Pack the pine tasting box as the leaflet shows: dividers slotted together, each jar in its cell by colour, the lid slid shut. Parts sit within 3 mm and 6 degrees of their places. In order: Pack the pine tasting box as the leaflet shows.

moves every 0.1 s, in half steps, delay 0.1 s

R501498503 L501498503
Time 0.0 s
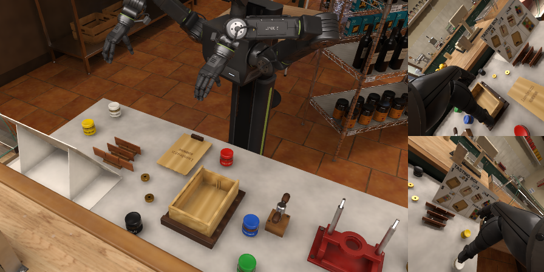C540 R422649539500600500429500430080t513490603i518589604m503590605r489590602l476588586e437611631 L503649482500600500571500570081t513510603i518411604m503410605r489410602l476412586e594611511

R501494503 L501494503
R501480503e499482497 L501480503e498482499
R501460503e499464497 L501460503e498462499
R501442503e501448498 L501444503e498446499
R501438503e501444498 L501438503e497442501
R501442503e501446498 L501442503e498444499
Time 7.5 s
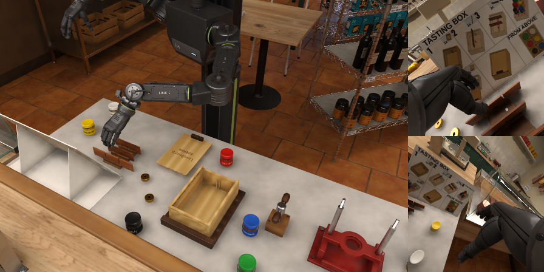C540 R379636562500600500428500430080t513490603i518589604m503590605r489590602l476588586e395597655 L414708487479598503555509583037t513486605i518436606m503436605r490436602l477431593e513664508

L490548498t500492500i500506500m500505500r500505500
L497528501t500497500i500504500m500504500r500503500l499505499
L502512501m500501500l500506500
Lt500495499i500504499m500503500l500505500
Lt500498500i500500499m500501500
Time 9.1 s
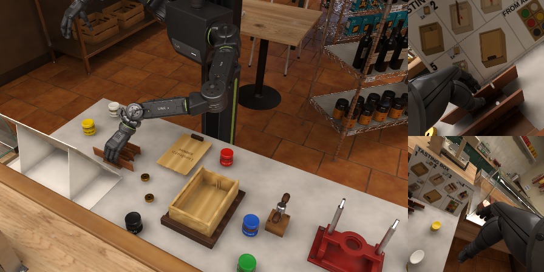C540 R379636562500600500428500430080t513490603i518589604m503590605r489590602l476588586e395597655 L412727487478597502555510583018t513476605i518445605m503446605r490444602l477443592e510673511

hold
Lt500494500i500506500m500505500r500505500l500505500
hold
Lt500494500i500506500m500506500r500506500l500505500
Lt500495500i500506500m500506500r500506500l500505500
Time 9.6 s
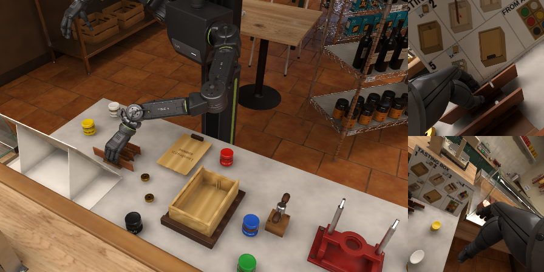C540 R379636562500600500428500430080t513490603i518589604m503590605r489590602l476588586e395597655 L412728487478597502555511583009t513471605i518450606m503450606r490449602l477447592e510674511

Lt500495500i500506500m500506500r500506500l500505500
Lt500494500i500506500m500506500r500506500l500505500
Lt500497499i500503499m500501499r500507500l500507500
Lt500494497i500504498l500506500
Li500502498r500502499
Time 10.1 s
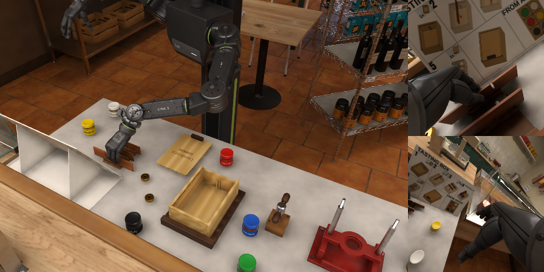C540 R379636562500600500428500430080t513490603i518589604m503590605r489590602l476588586e395597655 L412728487478597502555511583001t513469606i518456606m503456606r489458603l476456592e510674511

Li500501499r500502499
hold
hold
L501484503
L502464501e501480494
L502434501e505466489
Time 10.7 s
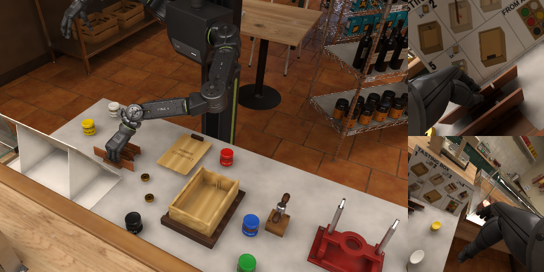C540 R379636562500600500428500430080t513490603i518589604m503590605r489590602l476588586e395597655 L412727487478597502555511583001t512470605i518457606m503456605r489458603l477459592e510673511

L510412498498496499500e510458487
L538406482498484499500e530460485
L574412460500470500500e551460483
L606432441500458500500e570466484
L624450429500450500500
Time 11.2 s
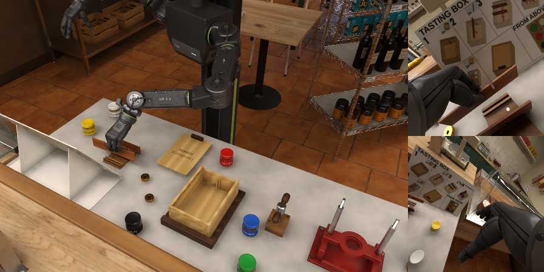C540 R379636562500600500428500430080t513490603i518589604m503590605r489590602l476588586e395597655 L416713484478597500549511587001t513470605i518457606m503456605r489459603l477459592e514666508

L635466423500444500500
L638476422500442500500
L638480420500442500500m500501500r501503499
L638484420501442498500e570482504
L638484420501442498500
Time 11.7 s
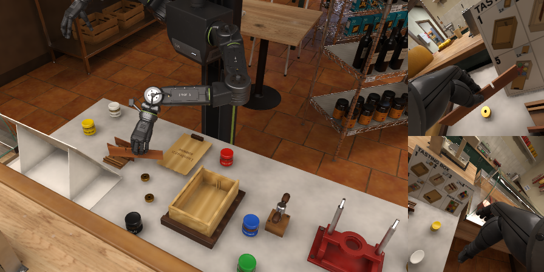C540 R379636562500600500428500430080t513490603i518589604m503590605r489590602l476588586e395597655 L445705467478597491510511599001t513470605i518457606m503456605r489459603l477459592e534662507

L638484420501442498500
L638484420500442500500
L638484420500442500500e544482508
L638484420500442500500e537466505
L638484420500442500500e531460504
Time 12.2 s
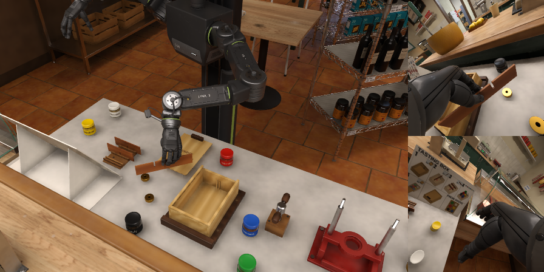C540 R379636562500600500428500430080t513490603i518589604m503590605r489590602l476588586e395597655 L473702450483597484471510595001t513470605i518457606m503456605r489460603l477459592e545658509

L635486423500442500500e523460503
L626492430500446500500e511470500
L605506443499456497500e504486502
L580518456499466497500e494496498
L550528474499478497500
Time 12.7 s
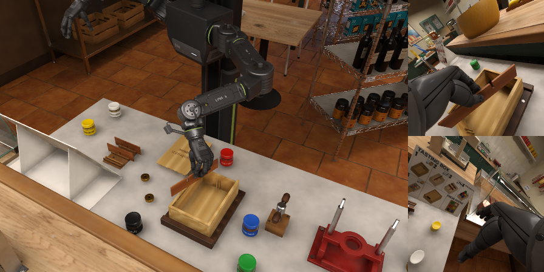C540 R379636562500600500428500430080t513490603i518589604m503590605r489590602l476588586e395597655 L496700437489597480441510580001t513470605i518457606m503456605r489460603l477459592e549652510

L524530489
L507522499
hold
hold
hold
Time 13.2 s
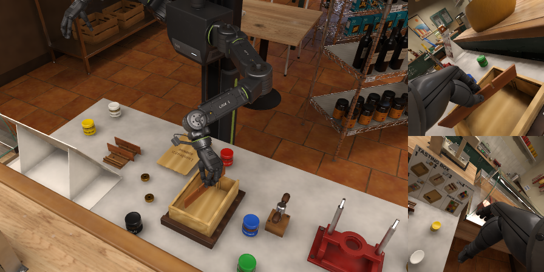C540 R379636562500600500428500430080t513490603i518589604m503590605r489590602l476588586e395597655 L503706433492597479434511574001t513470605i518456606m503456605r489460603l477459592e548653509

L501498503
hold
L499504502501504503500
L500514500502508505500
L500526500503510508500
L500534500
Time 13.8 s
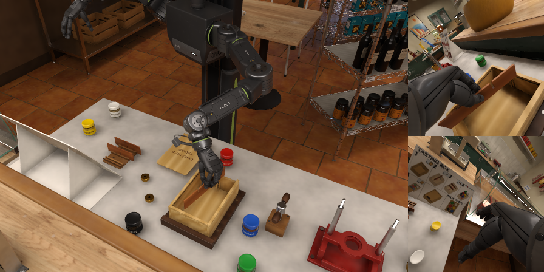C540 R379636562500600500428500430080t513490603i518589604m503590605r489590602l476588586e395597655 L502708433489597480436508576001t513470605i518456606m503456605r489460603l477459592e548654510

L499532502501496503500
L499528502500478500500
L498520504500464500500
L498516504500458500500
L500512504500464500500e455502489
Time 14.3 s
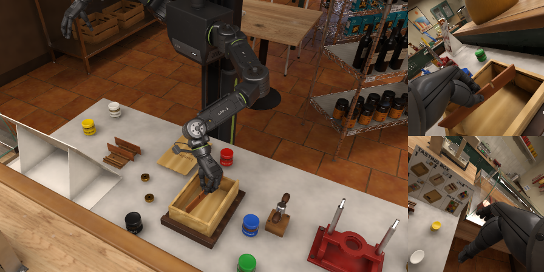C540 R379636562500600500428500430080t513490603i518589604m503590605r489590602l476588586e395597655 L502714432490597480428507569001t513470605i518456606m503456605r489460603l477459592e545656509

L500508504e468494493
L500504504
hold
L501500503500498500500
Li499502499
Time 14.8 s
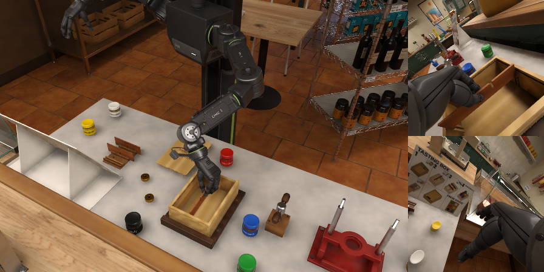C540 R379636562500600500428500430080t513490603i518589604m503590605r489590602l476588586e395597655 L502715433493597479420507559001t513470605i518456606m503456605r489460603l477459592e540656508

hold
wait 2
L500496504
hold
L498494504
hold
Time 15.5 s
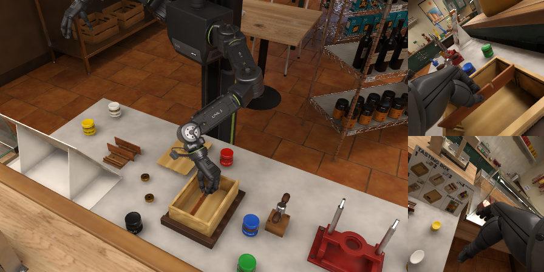C540 R379636562500600500428500430080t513490603i518589604m503590605r489590602l476588586e395597655 L502715433493597479419507559001t513470605i517456606m503456605r489460603l477459592e540656508

hold
hold
L501500503500502500500
L501502503500504500500
L501504503
L501504503
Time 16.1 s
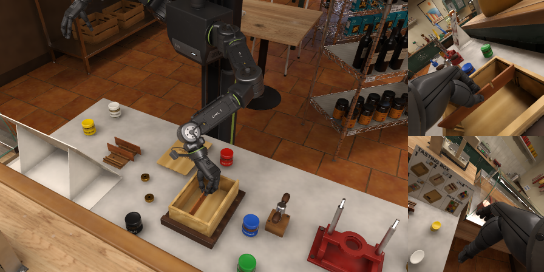C540 R379636562500600500428500430080t513490603i518589604m503590605r489590602l476588586e395597655 L502716433493598479420507560001t513470605i517456606m503456605r489460603l477459592e540656508

L499504502
L499504502
L498504504500498500500
L500504504500496500500
Le490494498
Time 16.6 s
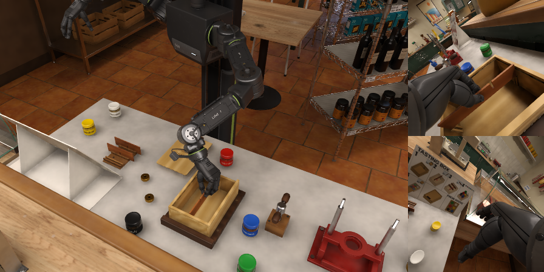C540 R379636562500600500428500430080t513490603i518589604m503590605r489590602l476588586e395597655 L502717433493598479420507560001t513470605i517456606m503456605r489460603l477459592e540656508

L501500503498496499500
L499500502498502499500
L499500502500506500500
L501500503500510500500
hold
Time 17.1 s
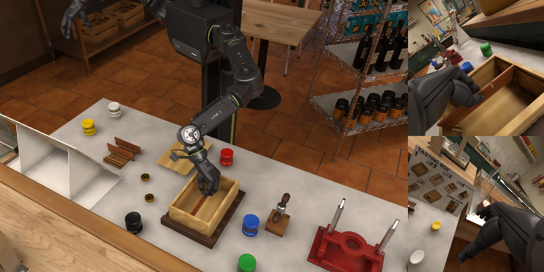C540 R379636562500600500428500430080t513490603i518589604m503590605r489590602l476588586e395597655 L502718433493597479420507560001t513470605i517456606m503456605r489460603l477459592e539655507

L501498503499502502500
L501498503499496502500
hold
hold
L498498504
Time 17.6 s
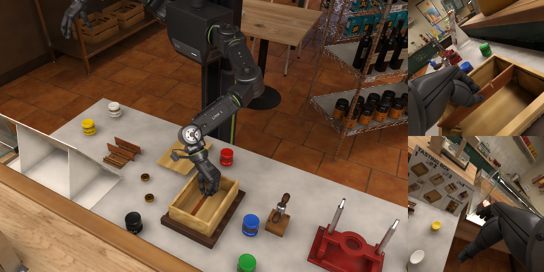C540 R379636562500600500428500430080t513490603i518589604m503590605r489590602l476588586e395597655 L502718433492597479420507560001t513470605i517456606m503456605r489460602l477459592e540655508

hold
hold
hold
L501508503
L501516503
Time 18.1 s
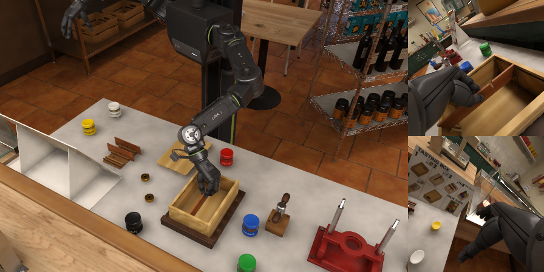C540 R379636562500600500428500430080t513490603i518589604m503590605r489590602l476588586e395597655 L502718433492597479420507560001t513470605i517456606m503456605r489460603l477459592e540655508

L501526503
L501530503
L501532503
L501532503
L500526504
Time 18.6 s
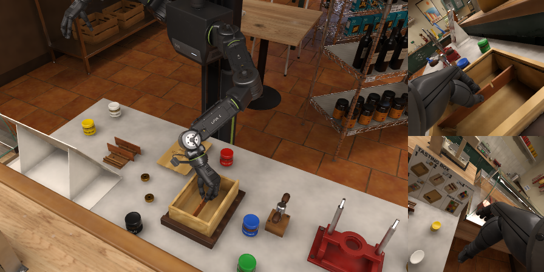C540 R379636562500600500428500430080t513490603i518589604m503590605r489590602l476588586e395597655 L502725433492597479420507560001t513470605i517456606m503456605r489460603l477459592e538658507

L500520504
L499510502
Le488498497
hold
Lt499494499i501501499r500501499
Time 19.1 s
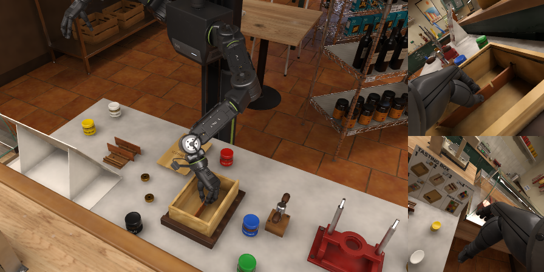C540 R379636562500600500428500430080t513490603i518589604m503590605r489590602l476588586e395597655 L502727433492597479420507560001t513470605i517456606m503456605r489460603l477459592e537659507

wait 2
Lt500497499r500501500
Lt500500499i499500500r500500501
Lt500501499i500499500m500499500r500499500l500499500
Lt500501500i500497501m500498500r500498500l500498500
L500498504t500502500i500497501m500497500r500497500l500497500
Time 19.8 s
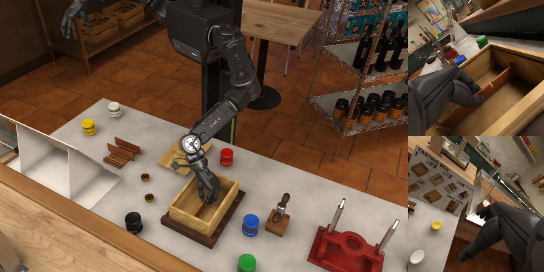C540 R379636562500600500428500430080t513490603i518589604m503590605r489590602l476588586e395598655 L502727432492597479420507560003t513472605i518456606m503456605r489459603l477458592e537659507

Lt500503500i500496501m500496500r500496500l500496500
Lt500505500i499490500m500493500r500492500l500491500
L501498503t500502500i500491500r501493500l500493500
Lt500500499i500495499r500493500l501494500
Lt500498500r500495500l500496500
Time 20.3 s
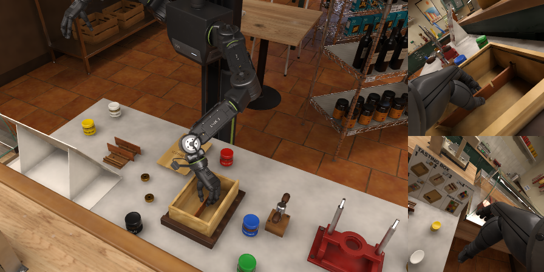C540 R379636562500600500428500430080t513490603i518589604m503590605r489590602l476588586e395597655 L502728433492597479420507560016t512476605i517447607m503448605r490451603l477449592e537659507

Lt500499500i500501499l500497500
hold
L501490503
L501476503
L501452503
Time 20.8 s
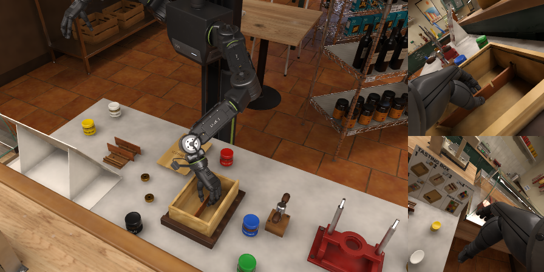C540 R379636562500600500428500430080t513490603i518589604m503590605r489590602l476588586e395597655 L502727433492597479420507560014t513474605i517447605m503448605r489447603l477445592e537658507

L501428503
L490408509501504498500e515462500
Re497502497 L474400521501514498500e515444500
L446414544502528496500e506436501
L416442569505544493500e500446500
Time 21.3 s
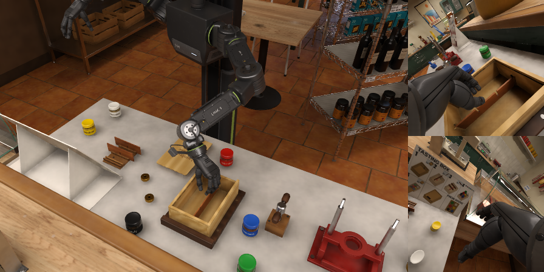C540 R379636562500600500428500430080t513490603i518589604m503590605r489590602l476588586e395598655 L499710435492597479424507565014t513474605i517447605m503448605r489447603l477445592e541650508

L391472586506558492500t500502500i500498500m500498501r500498500l500498500e491460501
Re502502496 L379490596506566492500
L373498600504568491500m500498500
L372500602504568491500
L369504603504570491500
